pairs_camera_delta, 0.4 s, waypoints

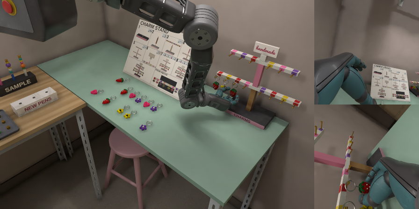R 331 -51 1102, 67 -45 58, 67 70 -23, 22, tips 15 21 124, 15 73 125, 7 43 71, -10 41 63. L -542 -370 1126, 83 54 15, -45 79 -41, 96, tips 15 12 123, 21 -106 124, 4 -106 125, -13 -107 122. Base. Camera 724, 0 -79 -61

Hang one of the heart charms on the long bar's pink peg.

R: position x=-17 y=+10 z=-11 rotation rx=-0.7 ry=-0.3 rz=+0.4 thumb thumb_x=+0 thumb_y=+1 thumb_z=+0 index index_x=+0 index_y=+0 index_z=+1 middle middle_x=-1 middle_y=+0 middle_z=+2 ring ring_x=+0 ring_y=+0 ring_z=+3 | base forward=+0 left=+0 turn_left=+0.0
